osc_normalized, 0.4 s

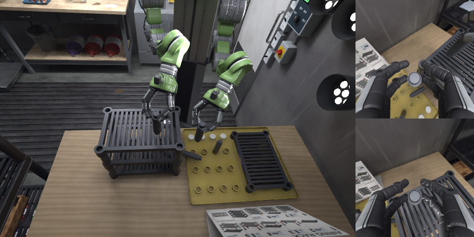R 684 27 440, 71 -6 -71, -9 -100 0, 24, tips 18 -20 147, 18 20 146, -18 21 147, -18 -22 147. L 645 192 399, 64 -29 -71, -41 -91 1, 24, tips 18 20 147, 18 -20 147, -18 -22 147, -18 21 147. Base. Camera 1058 175 947, -61 -11 -79, -26 96 7

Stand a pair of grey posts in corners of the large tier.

[0.317, -0.529, -0.024, 0.000, 0.000, -0.157, 0.62, 0.000, 0.000, 0.000, 0.000, 0.000, 0.000, 0.000, 0.000, 0.000, 0.000, 0.013, -0.006, 0.256, -0.316, 0.124, 0.002, 0.003, 0.072, 0.62, 0.000, 0.000, 0.000, 0.000, 0.000, 0.000, 0.000, 0.006, 0.001, 0.000, 0.000, 0.000, 0.000, 0.000, 0.000]
